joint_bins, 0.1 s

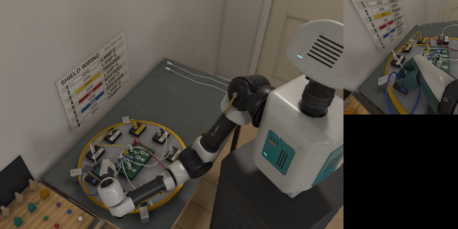R joints 19 10 65 -50 -92 160, 447 -486 85, 42 -63 -65, -82 -57 2, 0, tips 15 35 124, 16 56 125, 7 45 62, -10 43 56, -22 42 51. Torso joints 434. Base. Camera 580 272 1142, -38 -58 -72, -83 55 0

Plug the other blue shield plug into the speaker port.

129 128 126 128 129 129 0 128 128 128 128 128 128 128 128 128 128 128 128 128 128 128 128 128 128 128
